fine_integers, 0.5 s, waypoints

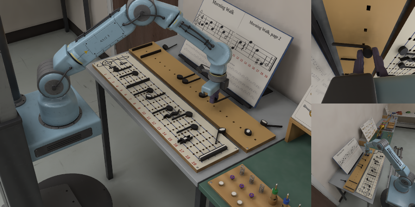R 592 -285 45, 0 0 -100, -95 -33 1, 20. Base. Camera -312 -1283 1038, 42 67 -61, 84 -54 -1
59248,-28522,4503,25532,-18193,-15,1995,0,0,0

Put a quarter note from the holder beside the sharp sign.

43509,-38704,5173,25529,-18204,-30,1444,4,18,0
